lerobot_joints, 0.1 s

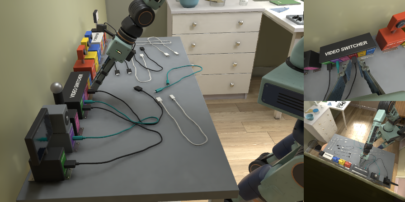R joints -8 47 25 101 -53 3 26, 588 342 868, 39 43 -82, 73 -68 -1, 24. Torso joints 359. Base. Camera -175 813 1313, 62 -59 -51, -70 -71 -2
{"j1.pos": -7.9, "j2.pos": 47.3, "j3.pos": 24.5, "j4.pos": 101.4, "j5.pos": -53.2, "j6.pos": 2.8, "j7.pos": 25.7, "grip.pos": 17, "t1.pos": 359.1, "forward.pos": 0.0, "left.pos": 0.0, "turn_left.pos": 0.0}

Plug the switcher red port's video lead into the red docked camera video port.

{"j1.pos": -12.4, "j2.pos": 40.4, "j3.pos": 18.0, "j4.pos": 107.3, "j5.pos": -49.5, "j6.pos": 0.3, "j7.pos": 30.1, "grip.pos": 17, "t1.pos": 359.0, "forward.pos": 0.1, "left.pos": 0.1, "turn_left.pos": 0.0}
